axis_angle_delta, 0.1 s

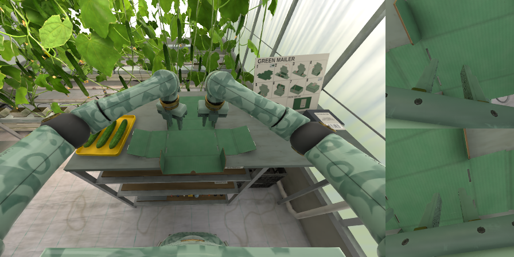R 546 -71 98, 14 5 -99, 2 -100 -5, 30. L 542 77 91, 4 -4 -100, -44 -90 2, 40. Base. Head 0 49. Camera 152 0 513, 66 0 -75, 0 -100 0

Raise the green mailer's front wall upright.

right position: -5.3 -0.9 0.7; rotation: -0.78 -0.63 -0.02 3.2
left position: -5.5 -0.6 0.3; rotation: 0.12 -0.07 -0.99 20.2
base: 0.0 0.0 0.0
